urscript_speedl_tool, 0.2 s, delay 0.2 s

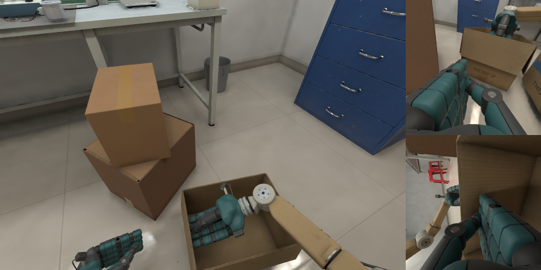R -20 690 244, -88 43 -21, 42 90 9, 0, tips 0 14 180, 43 24 197, 14 24 197, -14 24 197, -43 24 197. L -244 752 192, 80 23 55, 59 -18 -79, 0, tips 0 -13 179, 43 -24 197, 14 -24 197, -14 -24 197, -43 -24 197. Head -26 43. Camera 911, 0 69 73, 100 0 0

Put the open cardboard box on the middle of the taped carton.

speedl(in_tool([0.021, -0.048, 0.099, 0.00, 0.00, 0.00]), a=5) # right
rq_move(255) # right
set_thumb([0.000, 0.000, 0.000]) # right
set_index([0.000, -0.011, -0.005]) # right
set_middle([0.000, 0.000, 0.000]) # right
set_ring([0.000, 0.000, 0.000]) # right
set_little([0.000, 0.000, 0.000]) # right
speedl(in_tool([0.000, 0.000, 0.000, 0.00, 0.00, 0.00]), a=5) # left
rq_move(255) # left
set_thumb([0.000, 0.000, 0.000]) # left
set_index([0.000, 0.000, 0.000]) # left
set_middle([0.000, 0.000, 0.000]) # left
set_ring([0.000, 0.000, 0.000]) # left
set_little([0.000, 0.000, 0.000]) # left
set_head([0.00, 0.00])
